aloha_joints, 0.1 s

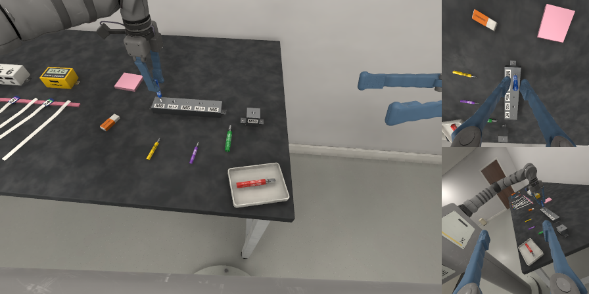R joints 14 38 23 119 -96 116 -57, 387 -248 295, 9 98 -19, 92 -15 -35, 124. L joints 93 33 -97 75 -118 102 90, 633 214 99, 0 0 -100, 98 -18 0, 23. Camera 91 2 565, 56 2 -83, 3 -100 0
[1.615, 0.569, -1.699, 1.304, -2.060, 1.781, 1.570, 0.19, 0.247, 0.663, 0.410, 2.073, -1.673, 2.017, -0.990, 1.00]

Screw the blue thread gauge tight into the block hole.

[1.574, 0.573, -1.629, 1.307, -2.131, 1.832, 2.204, 0.00, 0.247, 0.663, 0.410, 2.074, -1.673, 2.017, -0.990, 1.00]
